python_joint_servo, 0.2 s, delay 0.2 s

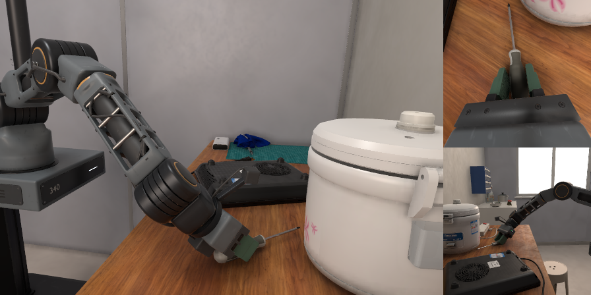R joints 30 65 61 60 54 71, 676 -210 24, 56 48 -68, 66 -75 1, 32. Torso joints 407. Camera 700 -672 313, -14 96 -24, 99 15 4
arm.servo_j([0.531, 1.141, 1.057, 1.038, 0.940, 1.243])
arm.gripper.move(0.032)
torso.move(0.407)

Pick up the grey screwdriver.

arm.servo_j([0.531, 1.128, 1.064, 1.035, 0.944, 1.249])
arm.gripper.move(0.001)
